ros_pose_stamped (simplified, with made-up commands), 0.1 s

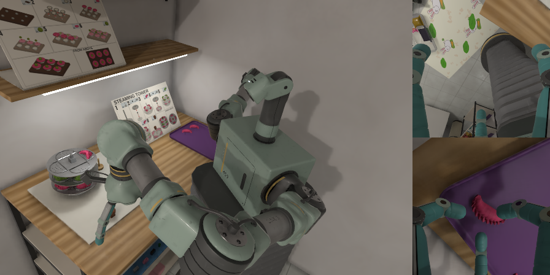R -284 -599 846, 0 0 -100, 90 -43 0, 46, tips 0 -31 132, 27 16 133, -26 15 132. L 450 50 1175, 0 0 -100, 0 -100 0, 142, tips 0 82 147, 71 -41 147, -71 -41 147. Base. Camera 522 495 1721, -43 -72 -55, -89 43 13
right_pose: {position: {x: -0.2839, y: -0.5992, z: 0.8462}, orientation: {x: -0.846, y: -0.533, z: -0.002, w: 0.000}}
right_gripper: {position: 0.0455}
right_thumb: {thumb_x: 0.0000, thumb_y: -0.0311, thumb_z: 0.1324}
right_index: {index_x: 0.0266, index_y: 0.0155, index_z: 0.1328}
right_middle: {middle_x: -0.0264, middle_y: 0.0150, middle_z: 0.1325}
left_pose: {position: {x: 0.4497, y: 0.0495, z: 1.1753}, orientation: {x: -1.000, y: 0.000, z: 0.002, w: 0.000}}
left_gripper: {position: 0.1421}
left_thumb: {thumb_x: 0.0000, thumb_y: 0.0820, thumb_z: 0.1466}
left_index: {index_x: 0.0711, index_y: -0.0410, index_z: 0.1465}
left_middle: {middle_x: -0.0711, middle_y: -0.0410, middle_z: 0.1465}
base: {forward: 0.0000, left: 0.0000, turn_left: 0.000}

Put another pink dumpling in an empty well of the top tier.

right_pose: {position: {x: -0.2846, y: -0.6013, z: 0.8291}, orientation: {x: -0.858, y: -0.514, z: -0.002, w: 0.001}}
right_gripper: {position: 0.0454}
right_thumb: {thumb_x: 0.0000, thumb_y: -0.0310, thumb_z: 0.1324}
right_index: {index_x: 0.0258, index_y: 0.0149, index_z: 0.1325}
right_middle: {middle_x: -0.0266, middle_y: 0.0158, middle_z: 0.1323}
left_pose: {position: {x: 0.4493, y: 0.0492, z: 1.1754}, orientation: {x: -1.000, y: 0.000, z: 0.002, w: 0.000}}
